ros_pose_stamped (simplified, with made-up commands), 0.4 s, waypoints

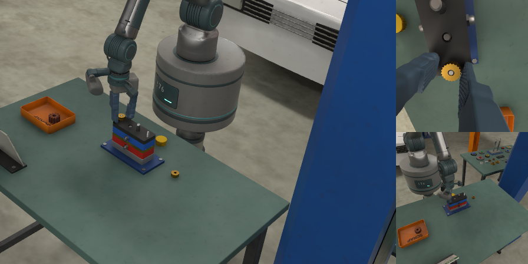R 482 162 122, -1 0 -100, 97 -23 -1, 33. Base. Camera 1370 1477 1170, -57 -60 -56, -77 62 12
pose: {position: {x: 0.4822, y: 0.1619, z: 0.1220}, orientation: {x: -0.785, y: -0.619, z: 0.005, w: 0.001}}
gripper: {position: 0.0335}
base: {forward: 0.0000, left: 0.0000, turn_left: 0.000}

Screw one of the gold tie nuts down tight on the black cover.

pose: {position: {x: 0.4785, y: 0.1755, z: 0.1222}, orientation: {x: -0.409, y: -0.913, z: 0.003, w: 0.000}}
base: {forward: 0.0002, left: -0.0002, turn_left: 0.000}
